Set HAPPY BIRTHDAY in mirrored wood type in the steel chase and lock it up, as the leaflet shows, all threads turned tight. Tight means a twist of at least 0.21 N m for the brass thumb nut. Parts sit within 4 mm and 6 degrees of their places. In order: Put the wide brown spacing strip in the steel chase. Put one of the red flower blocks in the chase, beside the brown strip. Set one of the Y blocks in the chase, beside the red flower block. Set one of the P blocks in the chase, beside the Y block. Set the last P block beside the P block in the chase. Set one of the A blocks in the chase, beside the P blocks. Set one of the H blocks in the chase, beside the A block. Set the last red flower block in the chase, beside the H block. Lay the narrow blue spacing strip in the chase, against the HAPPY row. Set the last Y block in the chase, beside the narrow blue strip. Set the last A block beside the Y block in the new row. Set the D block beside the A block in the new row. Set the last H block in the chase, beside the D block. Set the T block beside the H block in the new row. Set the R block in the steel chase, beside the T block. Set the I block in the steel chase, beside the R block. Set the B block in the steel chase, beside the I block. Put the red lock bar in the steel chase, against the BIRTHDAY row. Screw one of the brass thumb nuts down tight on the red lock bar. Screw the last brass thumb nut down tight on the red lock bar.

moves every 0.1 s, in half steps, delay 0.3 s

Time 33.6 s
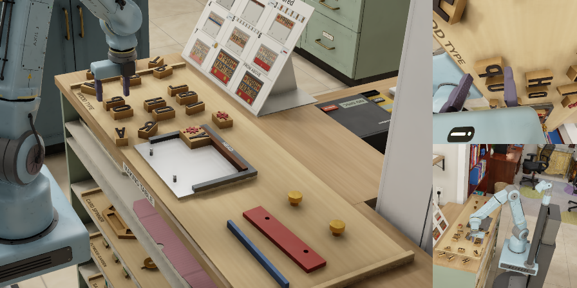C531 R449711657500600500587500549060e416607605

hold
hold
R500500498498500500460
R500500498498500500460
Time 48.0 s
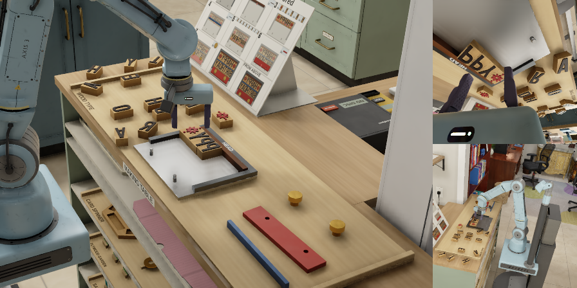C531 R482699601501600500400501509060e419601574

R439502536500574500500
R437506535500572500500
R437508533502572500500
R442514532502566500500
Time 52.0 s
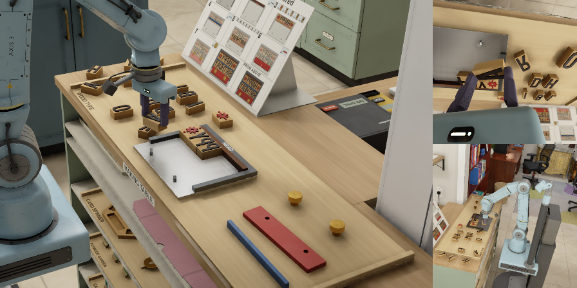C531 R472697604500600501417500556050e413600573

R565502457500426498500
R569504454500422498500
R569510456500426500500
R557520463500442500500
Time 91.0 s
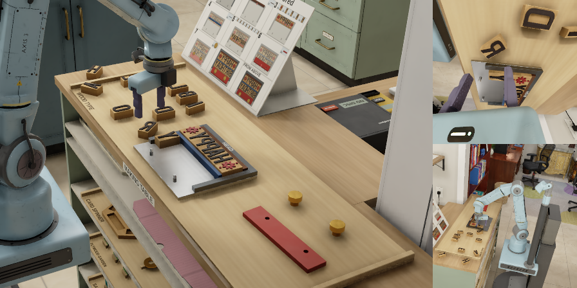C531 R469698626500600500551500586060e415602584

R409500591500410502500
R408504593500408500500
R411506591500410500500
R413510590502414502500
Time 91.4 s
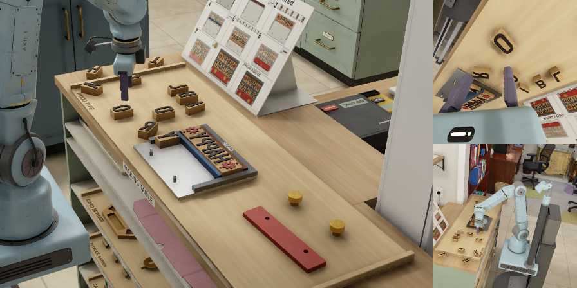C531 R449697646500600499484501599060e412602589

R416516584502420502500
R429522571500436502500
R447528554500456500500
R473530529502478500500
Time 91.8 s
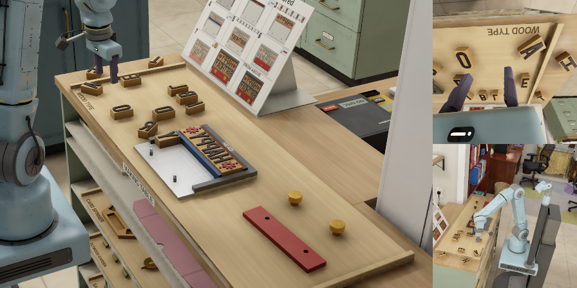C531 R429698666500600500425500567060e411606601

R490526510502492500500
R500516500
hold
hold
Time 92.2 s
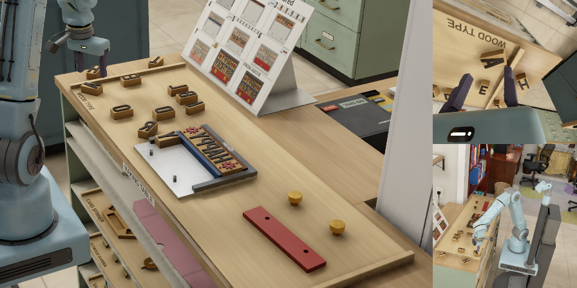C531 R419704676500600499409500542060e412609609

R502500498
hold
hold
R500516502e494504509
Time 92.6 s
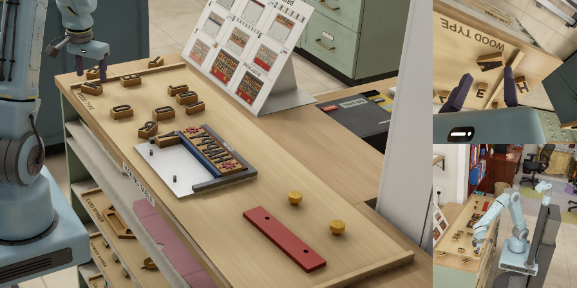C531 R419706676500600500409500542060e412609609

R498528502
R498530502500498500500
R500524498
R502516498
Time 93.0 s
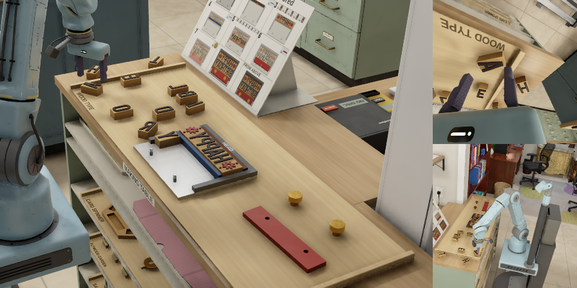C531 R419708676500600500409500543060e411610611

R502508498
hold
hold
hold
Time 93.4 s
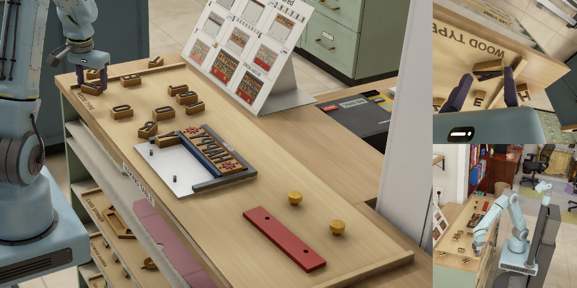C531 R419712676500600500409500542060e412611612

R500500500500500500460
R500500500500500500460
R500500500500500500460
R500500500500500500460
R500500500500500500490
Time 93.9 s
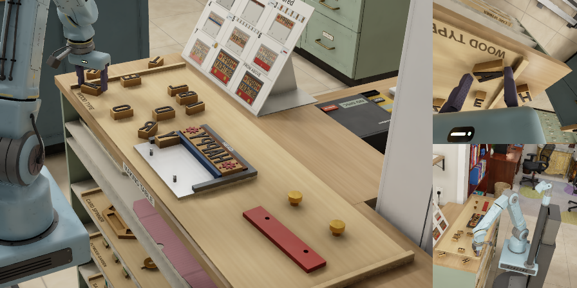C531 R419713676500600500409500542053e412611612

R500500500500500500490
R500486500500500500490
R500462500
R516446483500514500500
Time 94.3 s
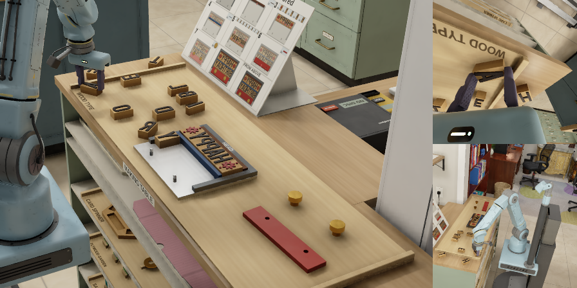C531 R419713676500600500409500542050e412611612

R545442454500536500500
R569450429500556500500
R580464415500570500500
R585476412500576500500
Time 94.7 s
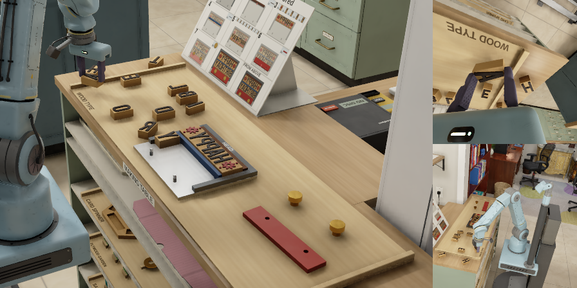C531 R424702671500600500415500553050e411607604

R587482410500580500500
R587486408500582500500
R585492408498582500500
R585494410498582500500
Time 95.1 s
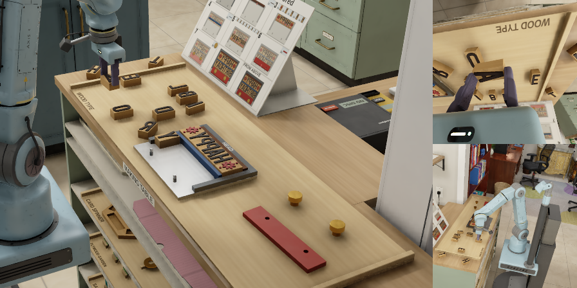C531 R440696655500600501451499587050e411603593

R587496410500582500500
R587500408500582500500
R585502410498582500500
R585506412498580500500
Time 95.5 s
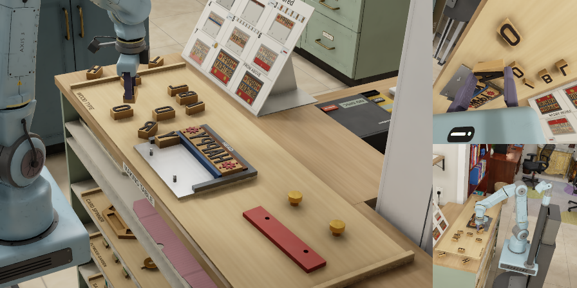C531 R462695632500600501520499598050e412601582

R582512413500576500500
R572518424500564500500
R558522439500546500500
R538526459498528500500
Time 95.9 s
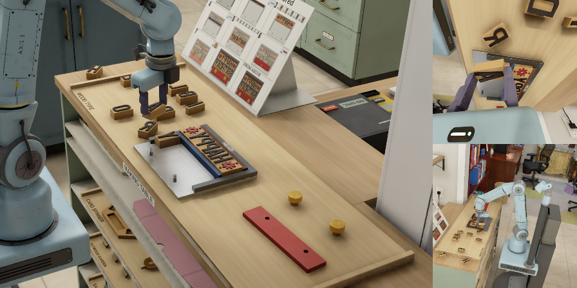C531 R480696612500600500573500568050e418602582

R516528483498512498500
R502520498500504498500
R500510500500500500500
R500504500
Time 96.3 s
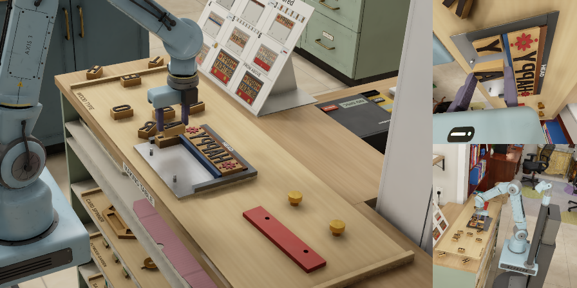C531 R489702603500600500587500549050e424604585

hold
hold
hold
R498508500502500500500
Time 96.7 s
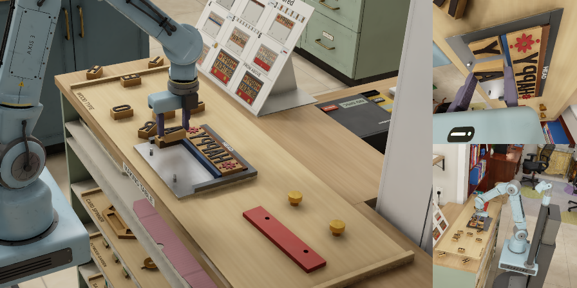C531 R489703603500600500587500549050e425604585

R498518500
R498524498
R498526500
R500522500
R500516500
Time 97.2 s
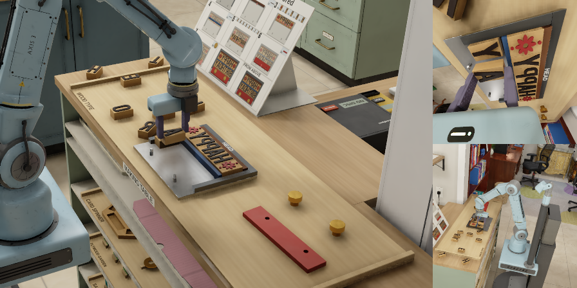C531 R489705603500600501587499549050e426605586

R499508504
R499504506
hold
R500502500
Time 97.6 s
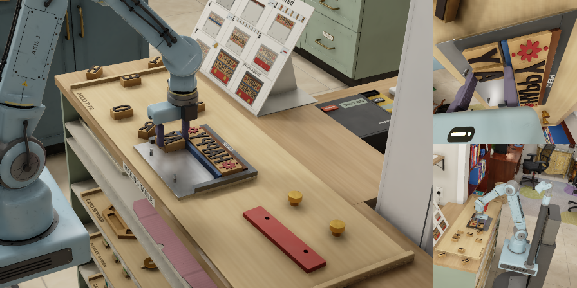C531 R489710603500600501587499549050e429606588

hold
hold
hold
R500500500502500500510
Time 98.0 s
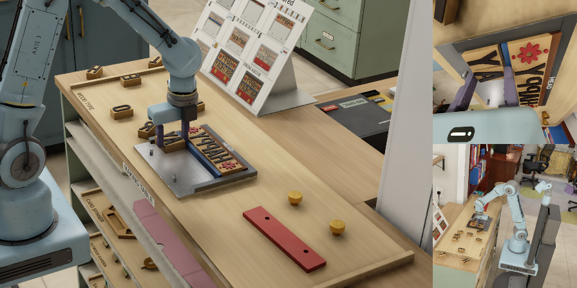C531 R489710603500600501587499549050e429606588

hold
hold
hold
R500498500
R500490500
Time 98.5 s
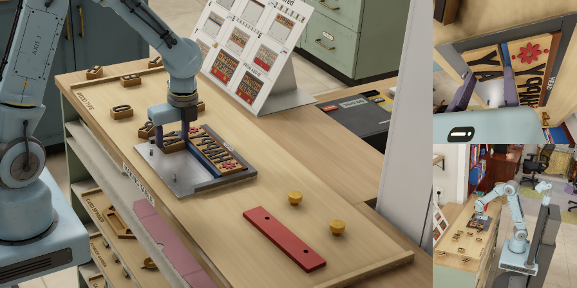C531 R489710603500600502587499549056e429606588

R500476502
R499462504
R496456528
R489460567498500500500
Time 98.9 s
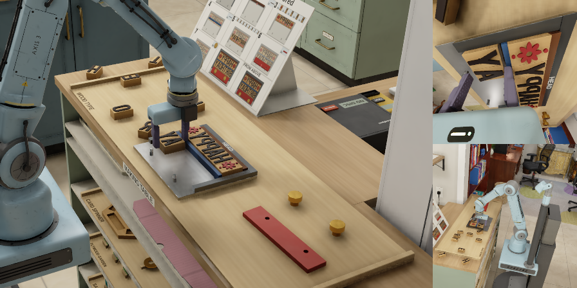C531 R489709603500600502587499549060e428605587

R485470599
R480484610
R480496610
R481506606498500500500
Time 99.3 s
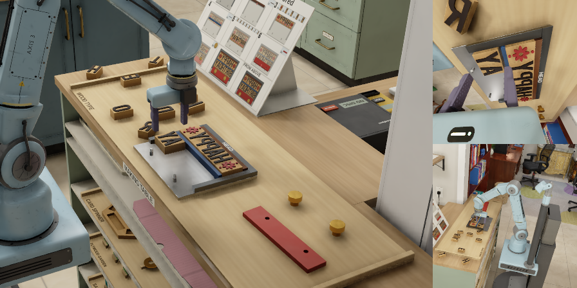C531 R487701610500600501587499549060e424604587

R484514593e504518558
R487524571
R493526543
R498526518
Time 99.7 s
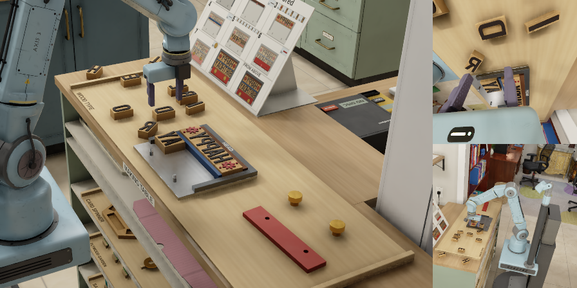C531 R483699634500600500587500549060e424607596

R500518502
R500510498
hold
hold
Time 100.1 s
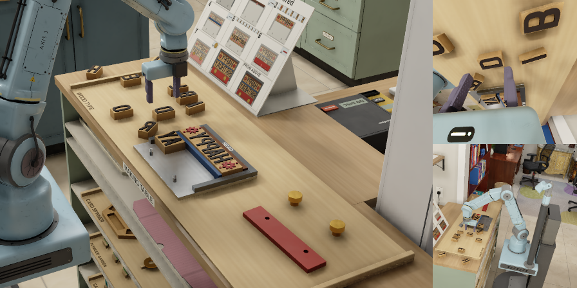C531 R481705645500600500587500549060e426610605

hold
R500514500
R500528500
R500530500
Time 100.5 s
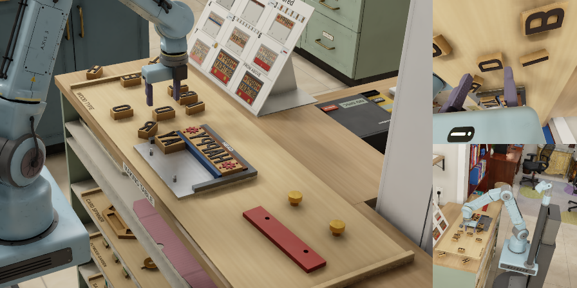C531 R481706645500600500587500549060e426610605

R498524498
R497516497
R498508500
hold
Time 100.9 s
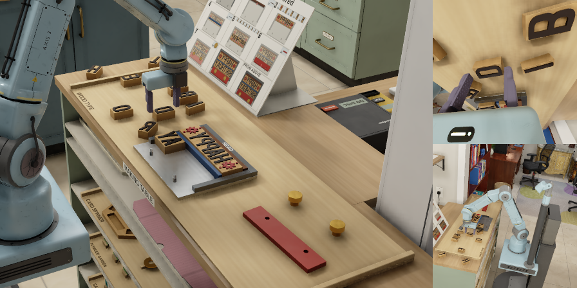C531 R481712645500600500587500549060e428612607

hold
hold
R500500500500500500460
R500500500500500500460
R500500500500500500460
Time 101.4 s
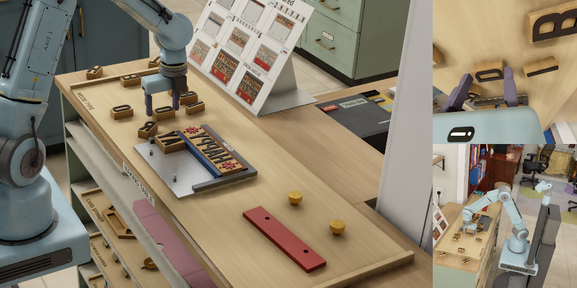C531 R481713645500600500587500549060e428612608

R500500500500500500460
R500500500500500500490
R500500500500500500490
R500484500500500500490
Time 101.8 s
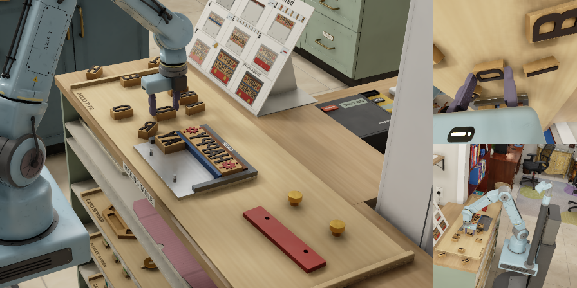C531 R481713645500600500587500549050e428612608

R500458498
R506440475
R517438432
R527450395
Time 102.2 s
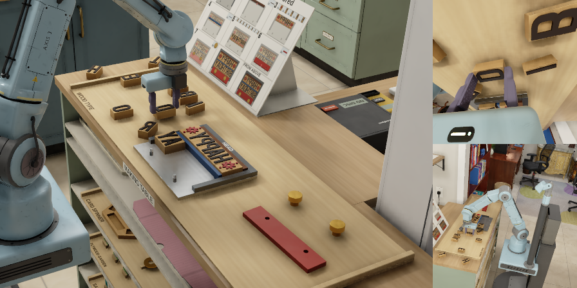C531 R481708645500600500587500549050e426611606

R528468379
R529482375
R529492375
R527506387500500500500
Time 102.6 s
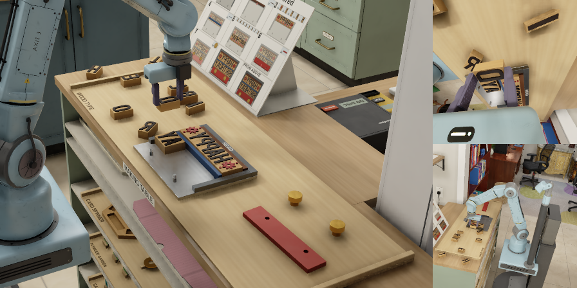C531 R486697625500600500587500549050e423605592

R522518409
R516526438
R506528473
R501522494
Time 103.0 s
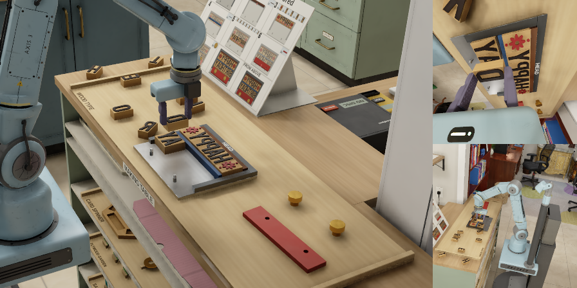C531 R492698600500600501587499549050e424604584

R500510500
hold
hold
R498510500
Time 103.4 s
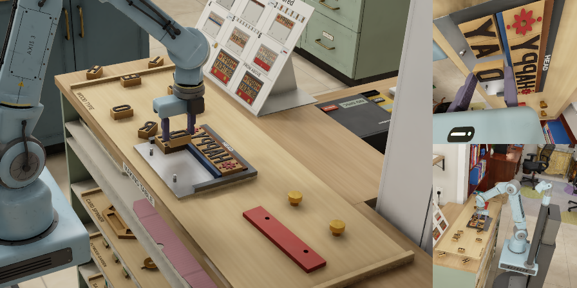C531 R492703597500600500587500549050e427604585

R498520500502498502500
R500526500
R500526500500500500500
R498520502
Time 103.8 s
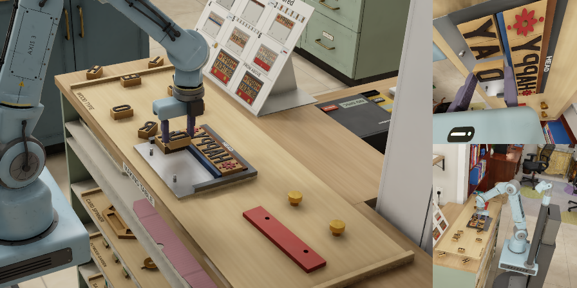C531 R492705596500600501587500549050e428605585

R500516502
R500510502
R499504504
R500502502
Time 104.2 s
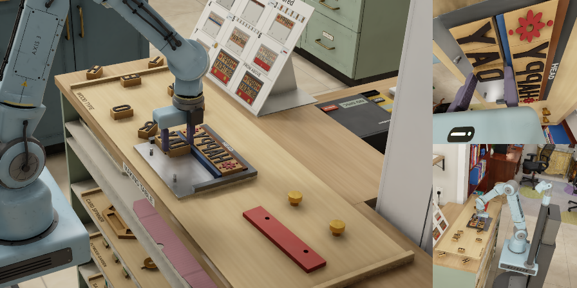C531 R492710597500600501587500549050e431606587

hold
hold
R500500500500500500510
hold
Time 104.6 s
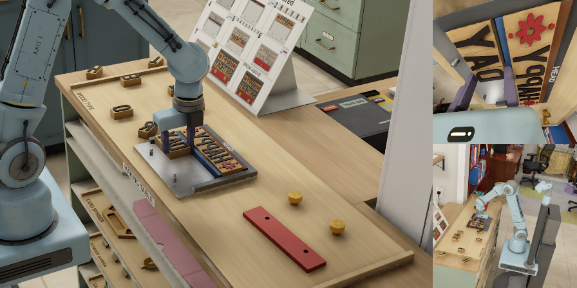C531 R492711597500600501587500549050e431606588

hold
hold
hold
R500494500
R500484502
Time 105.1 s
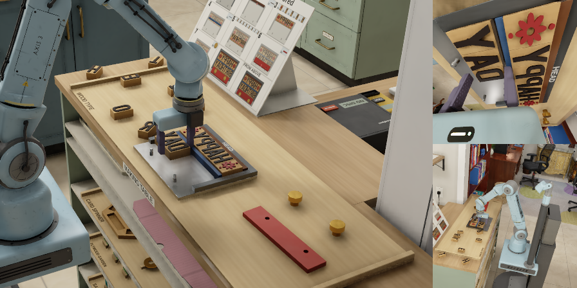C531 R492710597500600501587500549060e431606588

R499468506
R493456515500498500500
R471458547500490500500
R449466583500484500500
R439476601500480500500
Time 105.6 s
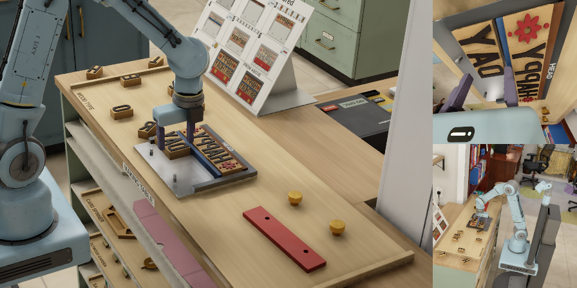C531 R492705598500600501587500549060e427605585

R439482603500478500500
R439488603500478500500
R434492606500476500500
R434494606500476500500
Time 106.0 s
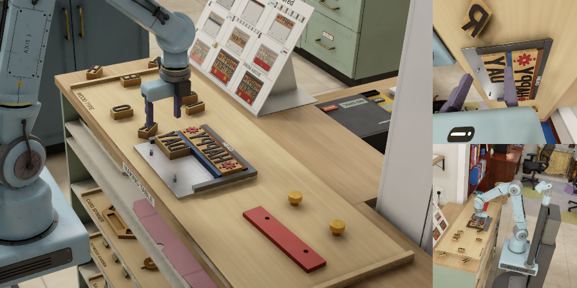C531 R482699613500600501581500558060e420603585

R436496605500476500500
R436498607500476500500
R436500607500476500500
R436502605502476500500
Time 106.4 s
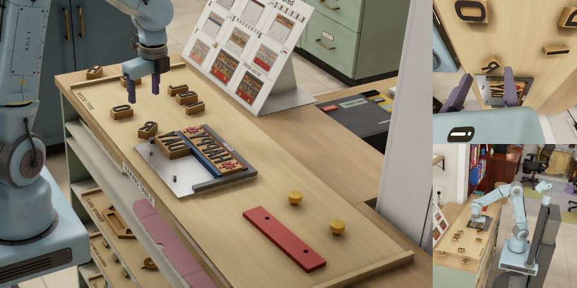C531 R466696640500600500568500573060e416604592

R436502607502476500500
R436504607500476500500
R436508605500476500500
R436510607500476500500
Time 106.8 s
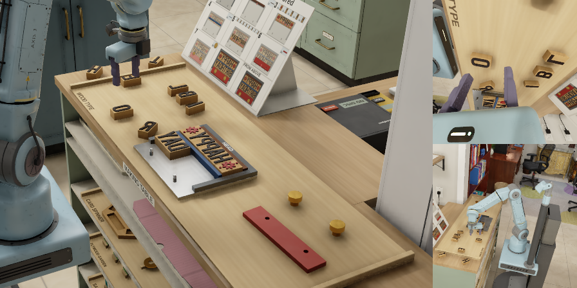C531 R452696663500600500553500585060e415607603

R436512607500476500500
R439516601502478500500
R443518594502480500500
R452524578500486500500
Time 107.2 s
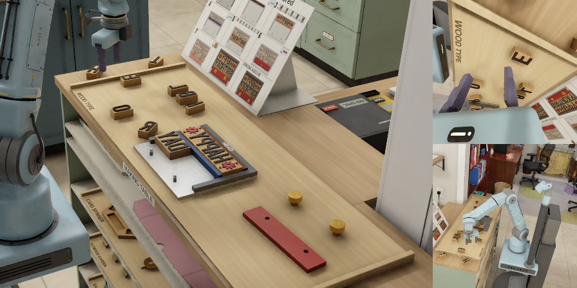C531 R437698687500600499537501593060e413614619

R464530560500490500500
R481530533502494500500
R494526509
R502514498
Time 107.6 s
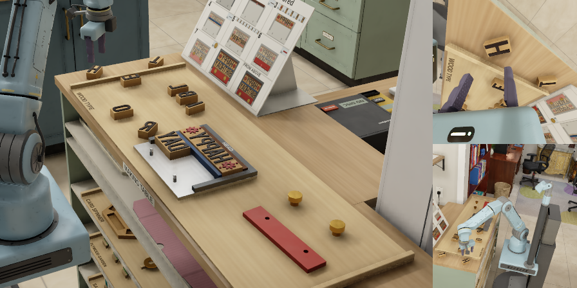C531 R426703706500600499525501597060e411624633

hold
hold
hold
R498514498
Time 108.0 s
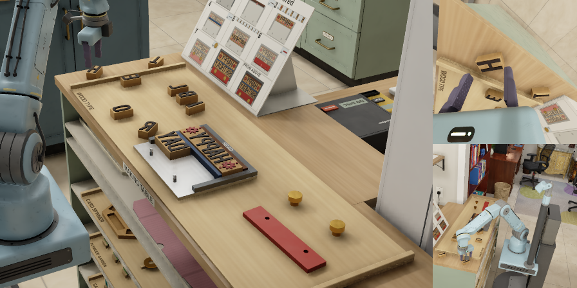C531 R424707709500600500523500597060e411625634

R499528496
R498530498
R500524498
R500516498
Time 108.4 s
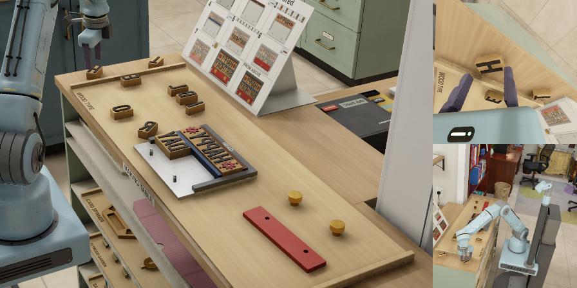C531 R424710708500600500523500597060e411626635

R500508498
hold
hold
R500500500
